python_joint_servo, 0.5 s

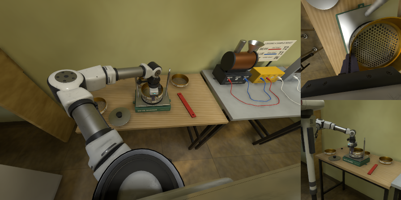R joints -37 102 102 107 82 75 30, 706 -129 127, 0 0 -100, 99 -14 0, 3. Torso joints 687. Base. Camera 245 -16 674, 63 -13 -77, -20 -98 0
arm.servo_j([-0.640, 1.784, 1.776, 1.874, 1.423, 1.310, 0.516])
arm.gripper.move(0.003)
torso.move(0.687)
base.move(0.000, 0.000, 0.000)

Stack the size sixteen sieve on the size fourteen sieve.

arm.servo_j([-0.643, 1.782, 1.777, 1.877, 1.426, 1.306, 0.516])
arm.gripper.move(0.030)
